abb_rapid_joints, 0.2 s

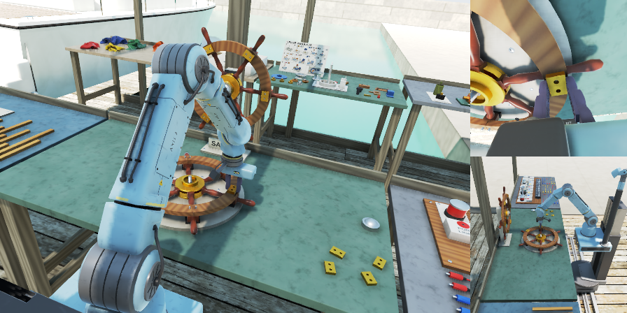R joints -8 37 -14 105 0 47 -26, 563 -22 74, -1 0 -100, 1 -100 0, 25. Torso joints 525. Base. Camera -251 -288 651, 84 26 -48, 34 -94 8
MoveAbsJ [-7.8,36.8,-14.2,104.5,0.3,47.5,-26.2], vmax, fine, tool0;
g_MoveTo 24.6;
Set_torso [525.3];
Set_base [0.0,0.0,0.0];

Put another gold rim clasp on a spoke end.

MoveAbsJ [-7.7,37.0,-14.2,104.6,0.5,47.0,-26.1], vmax, fine, tool0;
g_MoveTo 36.9;
Set_base [0.0,-0.1,0.0];
